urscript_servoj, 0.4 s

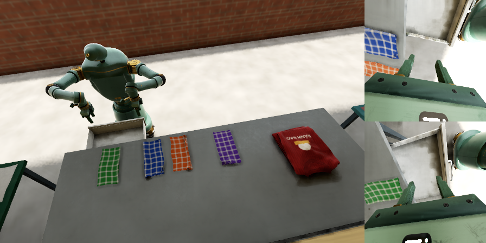R joints 121 19 -90 78 -119 122 108, 580 -84 977, 1 -1 -100, -100 -1 -1, 55. L joints 108 45 -69 93 142 -140 12, 575 259 980, 10 1 -100, -100 -1 -10, 54. Torso joints 184. Base. Camera 1493 498 1955, -62 5 -78, 14 99 -4
servoj([2.1168, 0.3267, -1.5692, 1.3668, -2.0838, 2.1231, 1.8796]) # right
rq_move(127) # right
servoj([1.8817, 0.7794, -1.2058, 1.6312, 2.4731, -2.4366, 0.2108]) # left
rq_move(131) # left
set_torso([0.184])
set_base([0.000, 0.000, 0.0000])

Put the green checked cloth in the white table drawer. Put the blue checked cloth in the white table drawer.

servoj([2.1168, 0.3281, -1.5689, 1.3684, -2.0837, 2.1230, 1.8799]) # right
servoj([1.8828, 0.7789, -1.2067, 1.6316, 2.4737, -2.4368, 0.2121]) # left
set_base([0.031, 0.013, 0.0042])
